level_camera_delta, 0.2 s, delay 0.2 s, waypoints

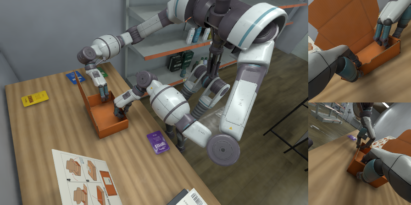R -210 744 703, 11 98 -19, 52 -22 -83, 12, tips 21 54 151, 29 86 154, 6 87 153. L -74 727 572, -1 100 -2, 87 2 49, 0, tips 22 -49 152, 32 -66 154, 6 -66 154. Base. Camera 1562, 10 73 68, 99 -14 0

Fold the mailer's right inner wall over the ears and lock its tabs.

R503505497512500508502t500499500i500501500m500501500 L499502501500500500500t501476490i498515493m500506497 B500500500
